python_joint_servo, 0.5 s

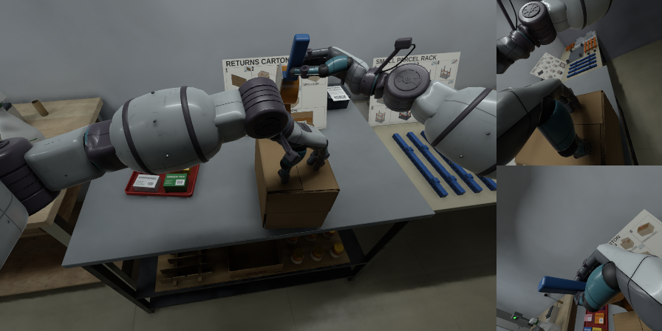R joints 59 63 -42 106 122 -19 39, 748 -207 460, 10 99 -6, 99 -10 -7, 18, tips 15 39 152, 30 72 153, 6 82 154. L joints 88 21 -80 111 58 -64 22, 563 -198 273, 1 -1 -100, -39 92 -1, 75, tips 21 -11 152, 30 -106 155, 6 -106 154. Torso joints 508. Base. Head -8 49. Camera 173 -10 756, 66 -9 -75, -13 -99 0
right.servo_j([1.023, 1.093, -0.737, 1.842, 2.136, -0.325, 0.680])
right.gripper.move(0.018)
right.move_thumb(0.015, 0.039, 0.152)
right.move_index(0.030, 0.072, 0.153)
right.move_middle(0.006, 0.082, 0.154)
left.servo_j([1.528, 0.373, -1.389, 1.945, 1.019, -1.118, 0.382])
left.gripper.move(0.075)
left.move_thumb(0.021, -0.011, 0.152)
left.move_index(0.030, -0.106, 0.155)
left.move_middle(0.006, -0.106, 0.154)
torso.move(0.508)
base.move(0.000, 0.000, 0.000)
head.move(-0.131, 0.847)

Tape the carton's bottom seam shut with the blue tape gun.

right.servo_j([0.601, 0.915, -0.282, 1.938, 2.258, -0.379, 0.131])
right.gripper.move(0.003)
right.move_thumb(0.035, 0.065, 0.144)
right.move_index(0.029, 0.064, 0.150)
right.move_middle(0.006, 0.065, 0.147)
left.servo_j([1.525, 0.373, -1.394, 1.940, 1.018, -1.113, 0.371])
left.gripper.move(0.079)
left.move_thumb(0.019, -0.009, 0.153)
left.move_middle(0.006, -0.110, 0.155)
torso.move(0.507)
